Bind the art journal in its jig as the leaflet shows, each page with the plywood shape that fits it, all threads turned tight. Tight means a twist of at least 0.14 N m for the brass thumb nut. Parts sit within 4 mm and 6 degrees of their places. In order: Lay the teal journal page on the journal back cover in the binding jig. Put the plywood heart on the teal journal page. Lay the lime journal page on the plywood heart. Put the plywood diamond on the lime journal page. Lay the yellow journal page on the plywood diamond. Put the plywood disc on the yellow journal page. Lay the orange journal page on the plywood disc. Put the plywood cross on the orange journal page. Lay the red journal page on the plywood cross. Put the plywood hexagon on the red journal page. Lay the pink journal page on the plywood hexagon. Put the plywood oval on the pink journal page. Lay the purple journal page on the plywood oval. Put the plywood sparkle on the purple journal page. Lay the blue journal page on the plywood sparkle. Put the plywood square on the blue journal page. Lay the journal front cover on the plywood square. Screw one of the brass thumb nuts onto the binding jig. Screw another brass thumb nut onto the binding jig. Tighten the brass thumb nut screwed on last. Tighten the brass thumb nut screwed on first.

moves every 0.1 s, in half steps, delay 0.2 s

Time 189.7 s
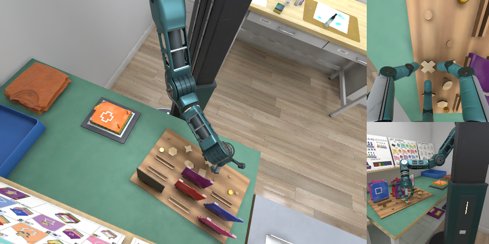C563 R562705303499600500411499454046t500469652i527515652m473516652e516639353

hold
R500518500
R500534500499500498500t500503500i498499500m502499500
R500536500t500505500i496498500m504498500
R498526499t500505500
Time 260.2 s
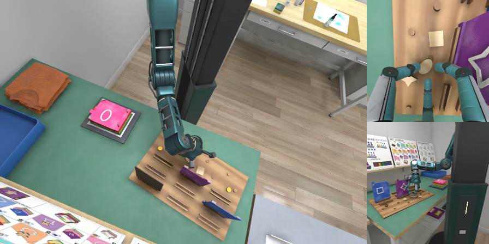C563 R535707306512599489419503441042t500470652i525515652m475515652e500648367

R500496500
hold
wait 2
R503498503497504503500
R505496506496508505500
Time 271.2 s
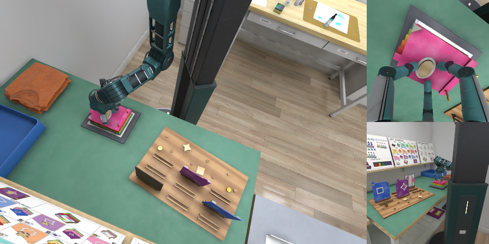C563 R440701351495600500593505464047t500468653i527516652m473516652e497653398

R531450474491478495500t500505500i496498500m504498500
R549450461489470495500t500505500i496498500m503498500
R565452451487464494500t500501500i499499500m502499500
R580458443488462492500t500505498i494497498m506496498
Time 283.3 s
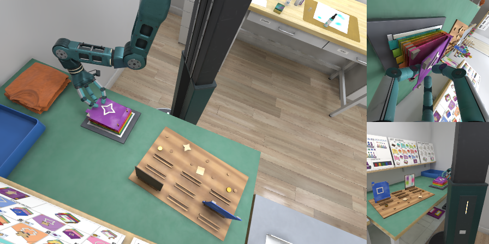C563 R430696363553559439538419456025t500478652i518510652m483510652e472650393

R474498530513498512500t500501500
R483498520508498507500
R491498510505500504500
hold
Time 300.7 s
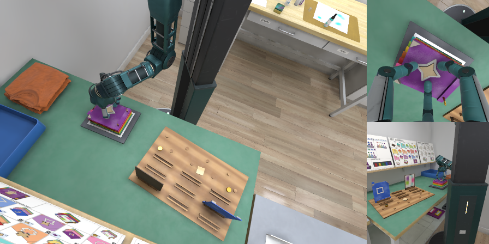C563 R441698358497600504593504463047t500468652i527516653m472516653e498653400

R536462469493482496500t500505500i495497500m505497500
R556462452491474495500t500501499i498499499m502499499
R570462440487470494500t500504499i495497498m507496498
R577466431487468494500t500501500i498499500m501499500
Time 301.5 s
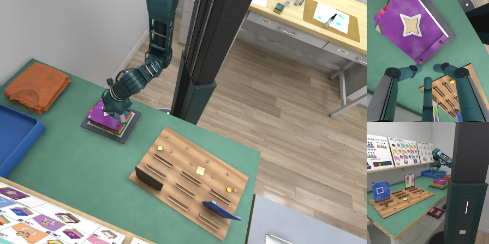C563 R464684337503600491600497495024t500479652i518510651m483510651e495653399

R587486428490474493500
R585486427490474493500t500499500i501501500m498501500
R583486425490474493500
R584484423492476493500
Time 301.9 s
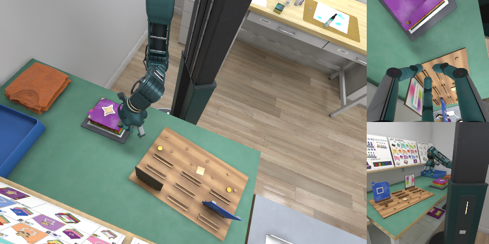C563 R482681322509599486599493513027t500478653i519511653m481511653e494653391

R584484423491476495500
R583484425489476495500
R583486427490476493500
R584486429492476493500
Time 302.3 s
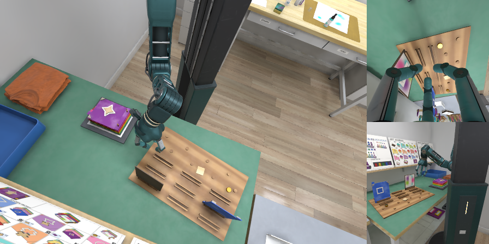C563 R499677306514597482595492531028t500478652i519511652m481511652e497652379

R584486429491476495500
R585486427491476495500
R585486427491476495500
R585486427490476493500
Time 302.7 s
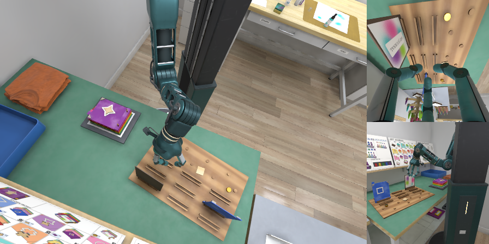C563 R517675291521596479588491547028t500478652i519511652m481511652e502648367

R583486427489476495500
R582486429491476495500
R582486429491476495500
R585488427490474493500
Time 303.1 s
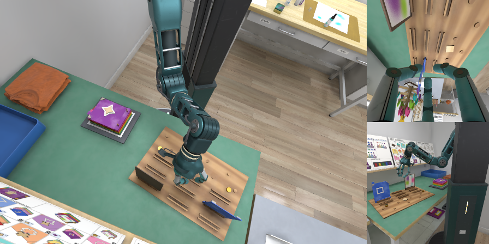C563 R534672275528593478578491562028t500478652i519511652m481511652e509642355

R585490427489474495500
R583494431489472495500
R578500436489470495500
R559506449489474495500
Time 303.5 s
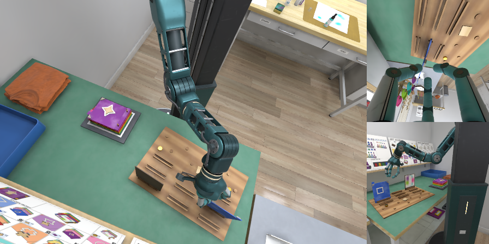C563 R552670261536591478564493576028t500478652i519511652m481511652e517634344

R538508465491480495500
R518506480
R507502490497496497500
hold
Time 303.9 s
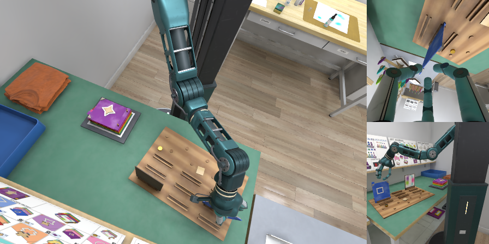C563 R562671252541589480552496585028t500478652i519511652m481511652e520628339

hold
hold
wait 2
R501514504499498502500
R502528507498498501500
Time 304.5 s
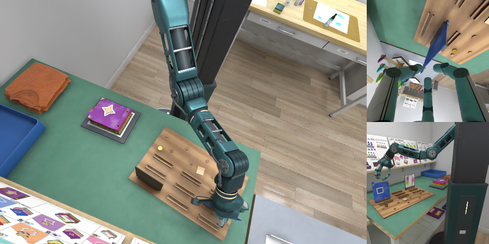C563 R562671252542588479552496586028t500478652i519511652m481511652e520628339

R502540507
R499544502t500503500i498499500m502499500
R498540499t500505500i496498500m504498500
R497532497t500505500
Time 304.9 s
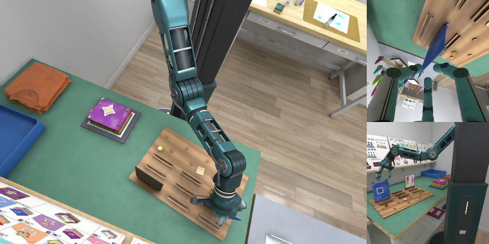C563 R563677253542588479551497586028t500478652i519511652m481511652e519629340

R499516498t500505500i496498500m504498500
Rt500505500i496498500m504498500
Rt500505500i496498500m504498500
R499500502t500505500i496498500m504498500
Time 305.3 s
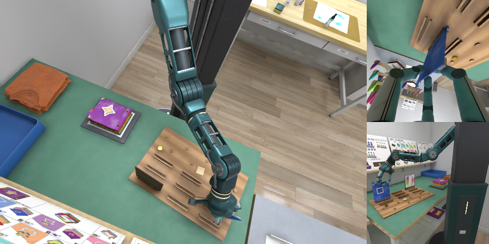C563 R562683252542588479551497586017t500484653i515509652m485509652e519629340

Rt500505500i496498500m504498500
Rt500505500i496497500m504498500
Rt500500499i495497500m505497500
Rt500499499i495497499m500500499
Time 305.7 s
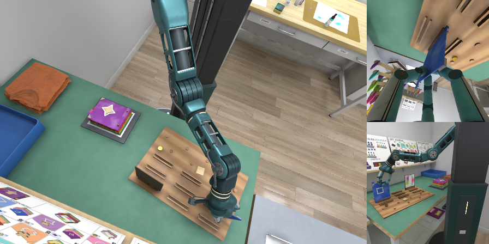C563 R562683253542588478551497586007t500490653i511506653m489506653e519629340

Ri494496499
Rt500512495i487493492m513493492
Rt500522488i477487481m525486483
R500498500t500529482i469482471m531482474
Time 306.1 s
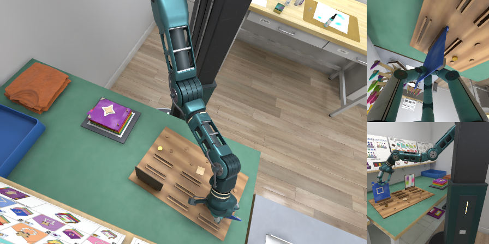C563 R562683253542588478551497586004t500488653i507504653m490506652e519629340

R500490500i470483472
R501482498t500527482
R501478498
R500478500i471483473
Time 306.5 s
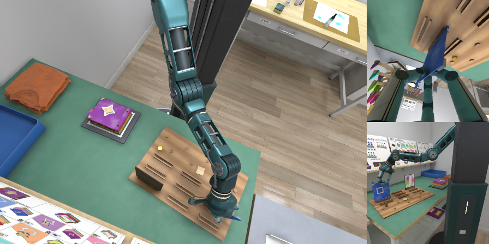C563 R562681253542588478551497586000t500491652i505503652m495503650e519629340

R500486500
R500494500
hold
hold
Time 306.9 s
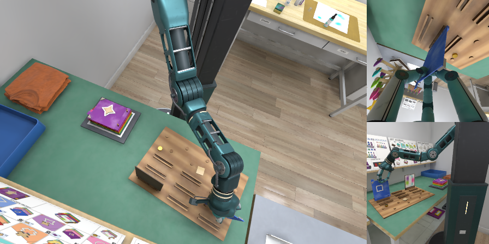C563 R562678252542588478551497586000t500491652i505503652m495503650e519629340

hold
R498484501
R490470505501504496500
R471468519503512489500
R452476536506518479500
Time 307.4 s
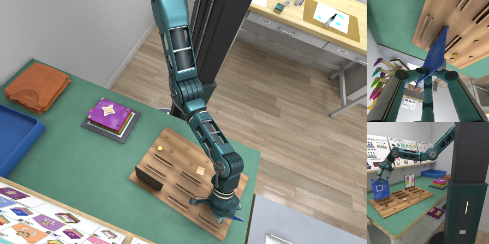C563 R562676252542588478551497586000t500491652i505503652m495503650e519629340

R429480550508522473500
R413482559509524471500
R405488565511524472500
R403494567510522474500
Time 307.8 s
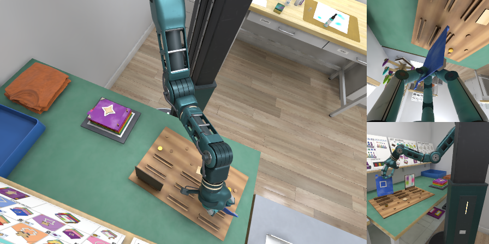C563 R551671260551582475561485578000t500491652i505503652m495503650e509639350

R403500567509520476500
R402504569509520476500
R403506571511520476500t500528481i471484474
R403506571509520476500
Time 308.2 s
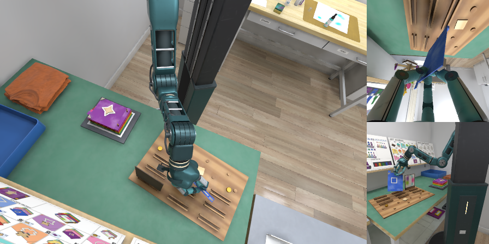C563 R532669274562573471568469566000t500491652i505503652m495503650e498648364

R403506571509520476500
R404506569509520476500
R405506567509520476500
R403506567509520478500
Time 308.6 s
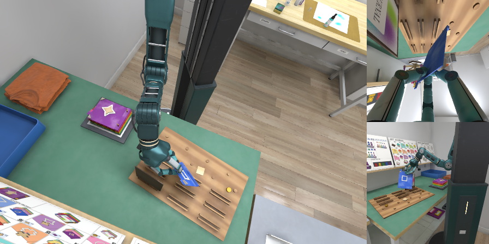C563 R512670288569564466570453553000t500491652i505503652m495503650e491652379

R403506567509518478500
R403508567509518478500
R402510569508518475500
R404512569508520475500
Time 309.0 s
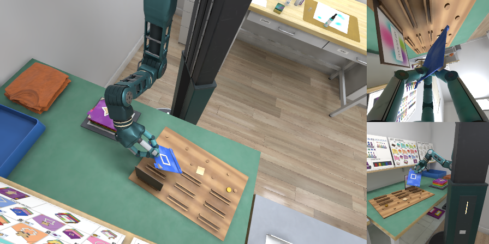C563 R492671302574554459568438541000t500491652i505503652m495503650e490653388

R406514570508520475500
R406516570508520475500
R406516570506518475500i471484475
R406516570506518475500
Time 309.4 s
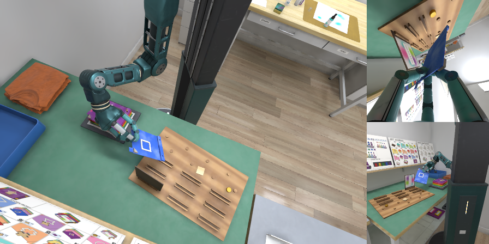C563 R472673317576542450560425528000t500491652i505503652m495503650e488653390

R405516572508518475500
R405516572508518475500
R407516574508518473500
R409518575510516474500
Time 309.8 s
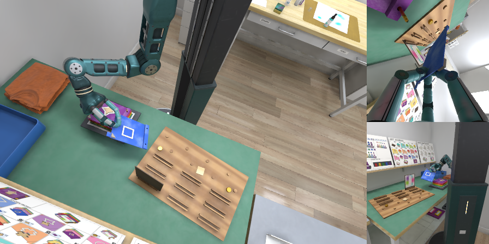C563 R453676331575530441549414518000t500491652i505503652m495503650e479652390

R414520578511516472500i472485475
R422526579511518470500
R438538573511520470500
R458550564511520470500
